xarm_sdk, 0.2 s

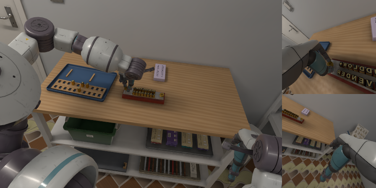R 469 -596 237, 0 0 -100, 100 0 0, 119, tips 21 -13 152, 30 130 154, 6 130 155. L 778 -9 61, 2 3 -100, -52 -85 -4, 10, tips 22 -36 153, 24 -76 155, 9 -56 79. Base. Camera 20 -418 831, 67 27 -69, 43 -90 6
right.set_servo_cartesian([469.0, -595.6, 237.2, -180.0, 0.0, 90.0])
right.set_gripper_position(850)
right.move_thumb(21.3, -13.5, 151.9)
right.move_index(29.9, 129.6, 153.6)
right.move_middle(5.7, 130.3, 154.5)
left.set_servo_cartesian([777.8, -9.5, 61.4, -177.8, 0.1, -31.2])
left.set_gripper_position(73)
left.move_thumb(22.2, -35.6, 153.5)
left.move_index(24.0, -76.5, 154.7)
left.move_middle(8.7, -56.0, 78.8)
base.move(0.0, 0.0, 0.0)

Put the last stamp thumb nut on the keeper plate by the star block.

right.set_servo_cartesian([469.1, -595.6, 237.3, -180.0, 0.0, 90.0])
right.move_thumb(21.3, -13.4, 152.0)
left.set_servo_cartesian([777.9, -10.0, 59.4, -177.8, 0.0, -31.3])
left.set_gripper_position(0)
left.move_thumb(23.4, -48.5, 150.4)
left.move_index(25.4, -66.4, 151.8)
left.move_middle(8.7, -56.1, 78.9)
base.move(0.1, 0.0, 0.0)
